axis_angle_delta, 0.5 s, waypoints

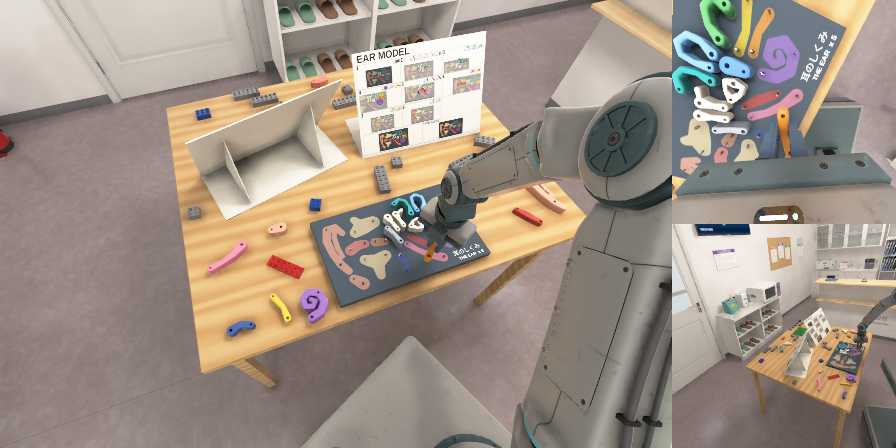R 397 321 93, -1 -1 -100, 7 -100 1, 13. Base. Head 48 58. Camera -30 201 788, 35 39 -85, 74 -67 0

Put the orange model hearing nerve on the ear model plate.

position: 12.3 2.5 -0.9; rotation: 0.01 -0.01 -1.00 38.7; gripper: 0.0
base: 0.0 0.0 0.0
head: -0.1 0.0
